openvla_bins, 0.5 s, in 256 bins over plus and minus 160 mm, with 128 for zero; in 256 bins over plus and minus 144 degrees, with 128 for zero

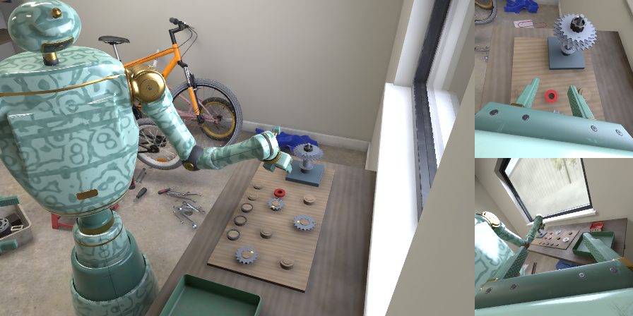R -483 136 817, 93 -14 34, 34 67 -66, 110. L 153 30 1358, 34 33 88, 83 34 -45, 57. Base. Camera 919, 0 -83 -56

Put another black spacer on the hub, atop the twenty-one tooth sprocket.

128 128 128 128 128 128 255 55 183 100 129 155 145 133 128 128 128
